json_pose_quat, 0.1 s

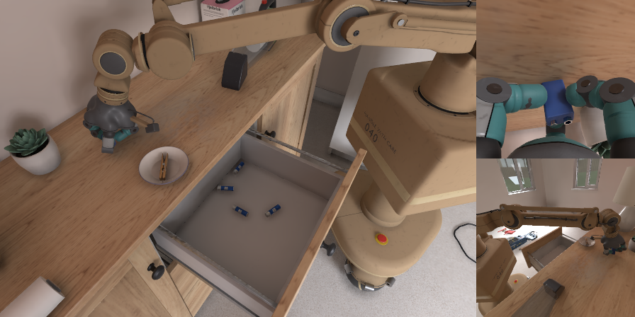R 903 -28 252, 36 2 -93, 81 49 33, 23, tips 0 -21 109, 20 12 109, -18 10 109. Camera 695 505 726, -12 -65 -75, -98 20 -1
{"arm": {"position": [0.903, -0.028, 0.252], "rotation": [0.153, 0.495, 0.849, 0.103], "gripper": 0.023, "thumb": [0.000, -0.021, 0.109], "index": [0.020, 0.012, 0.109], "middle": [-0.018, 0.010, 0.109]}}

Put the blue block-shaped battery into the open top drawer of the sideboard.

{"arm": {"position": [0.903, -0.028, 0.255], "gripper": 0.008, "thumb": [0.000, -0.017, 0.106], "index": [0.015, 0.008, 0.105], "middle": [-0.013, 0.007, 0.105]}}
